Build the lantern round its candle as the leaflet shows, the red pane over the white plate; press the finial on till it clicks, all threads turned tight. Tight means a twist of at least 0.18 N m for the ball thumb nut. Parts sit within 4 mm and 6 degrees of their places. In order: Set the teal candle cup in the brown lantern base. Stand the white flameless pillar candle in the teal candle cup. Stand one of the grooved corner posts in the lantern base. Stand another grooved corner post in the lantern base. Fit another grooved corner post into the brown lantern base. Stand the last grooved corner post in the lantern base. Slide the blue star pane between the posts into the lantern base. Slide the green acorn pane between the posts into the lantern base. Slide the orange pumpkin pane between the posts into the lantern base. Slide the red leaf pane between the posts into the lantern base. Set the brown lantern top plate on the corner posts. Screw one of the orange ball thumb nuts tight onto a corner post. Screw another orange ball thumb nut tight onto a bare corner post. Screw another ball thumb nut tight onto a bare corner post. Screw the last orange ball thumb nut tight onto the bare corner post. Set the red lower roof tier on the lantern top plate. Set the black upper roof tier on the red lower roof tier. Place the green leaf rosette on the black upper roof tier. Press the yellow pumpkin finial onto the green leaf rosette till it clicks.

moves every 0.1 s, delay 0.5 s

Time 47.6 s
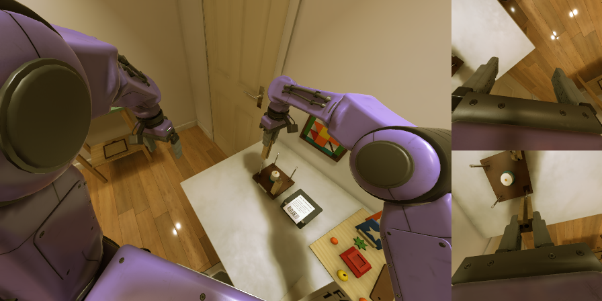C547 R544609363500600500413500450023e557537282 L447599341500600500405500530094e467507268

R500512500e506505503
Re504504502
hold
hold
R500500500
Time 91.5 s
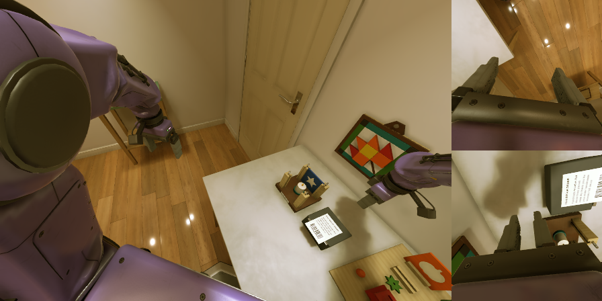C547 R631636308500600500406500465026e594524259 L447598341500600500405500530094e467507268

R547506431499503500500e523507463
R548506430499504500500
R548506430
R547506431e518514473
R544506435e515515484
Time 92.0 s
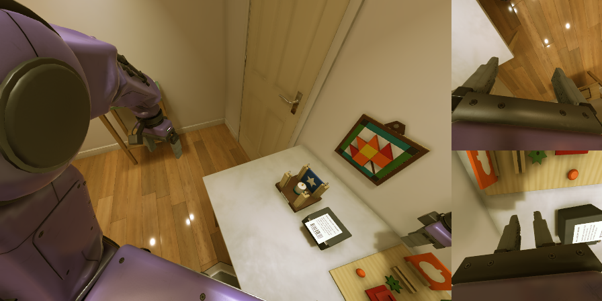C547 R651639278500600501406500467026e605522243 L447598341500600500405500530094e467507268

R539505442e513515492
R530503456e510512497
R521501471e507509497
R511501485e504505499
hold
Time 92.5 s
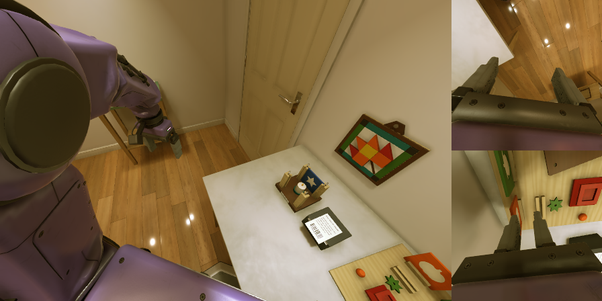C547 R671641249499600501404499471026e614527228 L447598341500600500405500530094e467507268

hold
hold
R500514501500503500500
R501528501500505500500
R501535500
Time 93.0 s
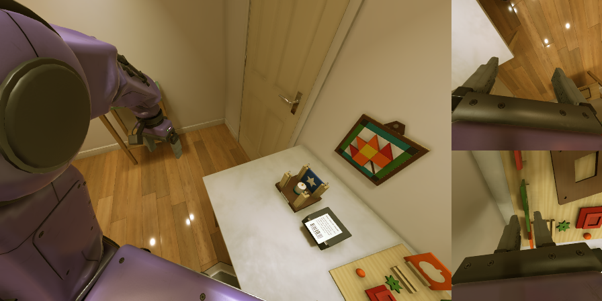C547 R681643234500600500404500471026e619532225 L447598341500600500405500530094e467507268

R501530500
R500518500
R499508500
hold
hold
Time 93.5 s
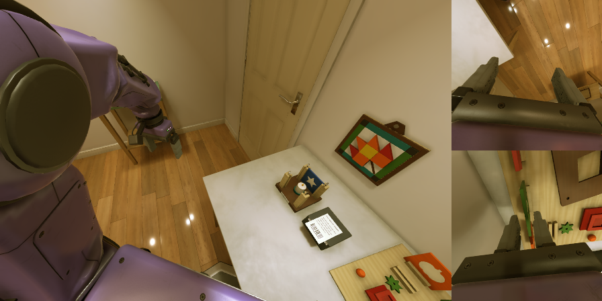C547 R682648234500600500403500474026e621535225 L447599341500600500405500530094e467507268

hold
hold
R500500500500500500474
hold
hold
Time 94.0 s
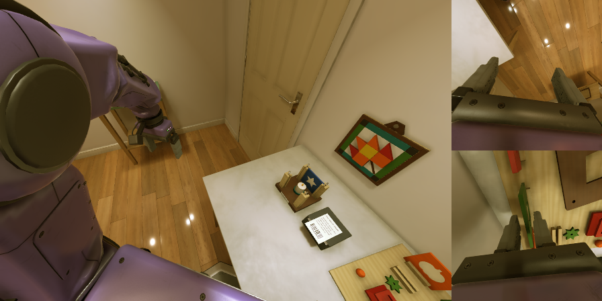C547 R682654234500600500403500475026e624540226 L447599341500600500405500530094e467507268

hold
R500493500
R500483500
R500468500
R500455501
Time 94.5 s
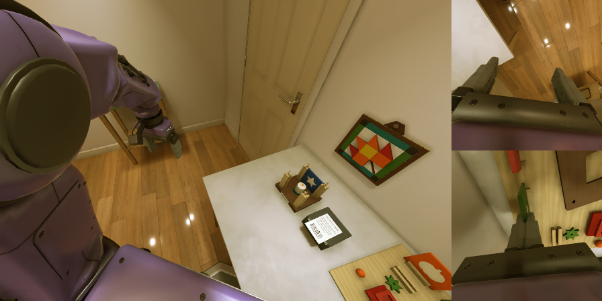C547 R681655234500600500403500475005e623539226 L447599341500600500405500530094e467507268

R499443501500501500500e477469506
R497433503e471466514
R489437514500505500500e466466525
R475451532500510501500e463470532
R462470548500515501500
R455483559500518501500
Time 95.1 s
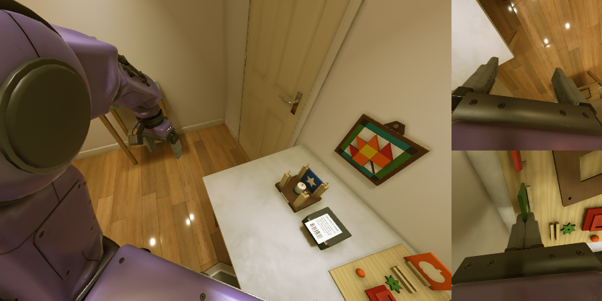C547 R681646234500600500403500475005e620534225 L447598341500600500405500530094e467507268

R452491562500520501500
R451494563500520501500
R451495562500520501500
R450495563500520501500
R450494563500521501500e457499534
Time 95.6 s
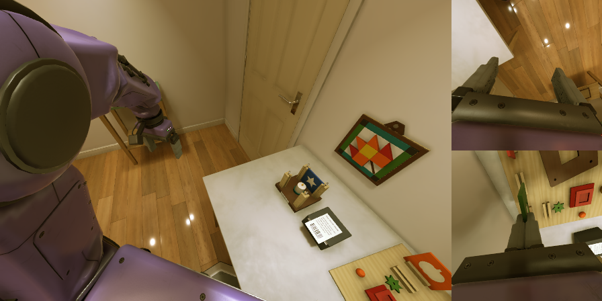C547 R675623243501600500401501485005e606520235 L447598341500600500405500530094e467507268

R450494563500521500500e457502533
R451495563500521500500e457505530
R450495563501520501500e462505523
R451495563501520501500e466507520
R451495563501520501500
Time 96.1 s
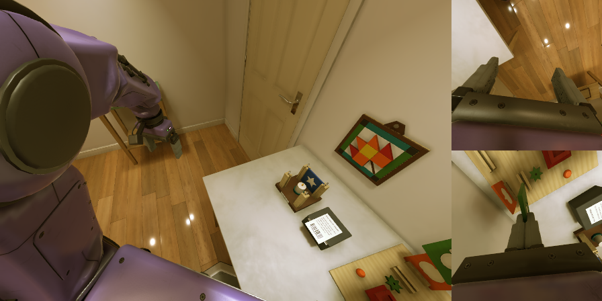C547 R655619269501600500401501514005e589515250 L447598341500600500405500530094e467507268

R451495563500520501500
R450495563500520501500e478509514
R450495563500520501500e489507509
R450495563501521500500e496506507
R451496563501521500500e500510510
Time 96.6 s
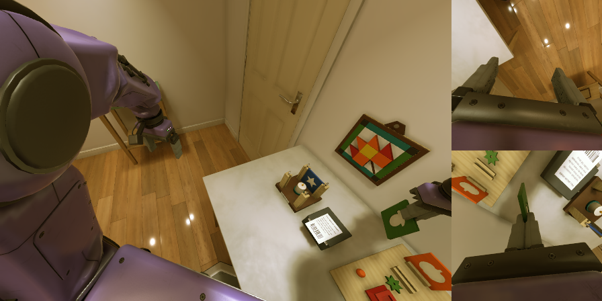C547 R634616295501600500410501543005e571517262 L447598341500600500405500530094e467507268

R451496563501521500500e501514514
R451497563501520501500e504518518
R451498562501520501500e504523521
R456498556501518501500e504525521
R465499545501515500500e501525519
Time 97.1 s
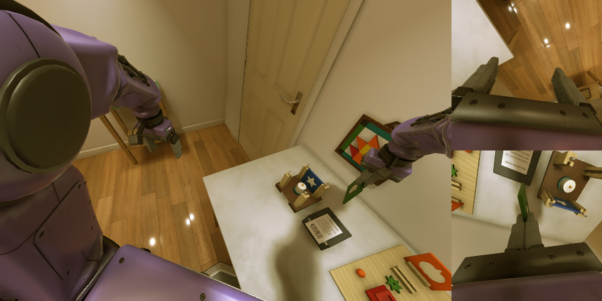C547 R614614322500600499426501568005e563521268 L447599341500600500405500530094e467507268

R476499531501510500500
hold
hold
hold
R500500500
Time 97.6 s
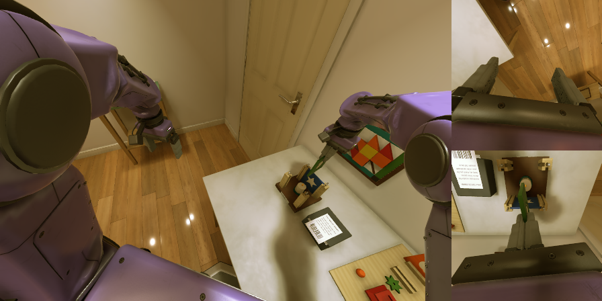C547 R593613348500600499449501586005e563529275 L447599341500600500405500530094e467507268

hold
R499501500
R495509498500503500500e500500500
R491518496500505500500
R492526496e501504503
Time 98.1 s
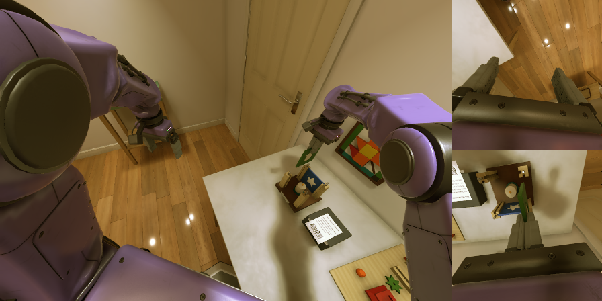C547 R587613356500600500457500590005e563534279 L447598341500600500405500530094e467507268

R495529498
R498525500500501500500
R500518500
R500509500
hold
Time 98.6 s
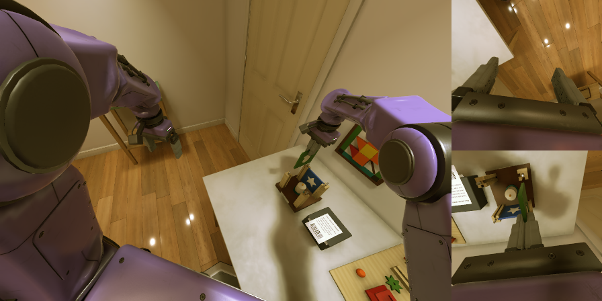C547 R585616355500600500460500592005e563534279 L447598341500600500405500530094e467507268

hold
hold
hold
R500511500
R500522500
